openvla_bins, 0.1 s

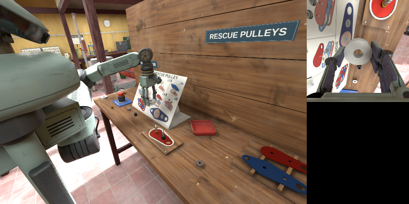R -16 -9 773, 8 90 43, -68 36 -64, 55. Base. Camera 467, -8 -90 -42

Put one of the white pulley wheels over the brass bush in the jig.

130 133 122 128 128 128 97 128 128 128
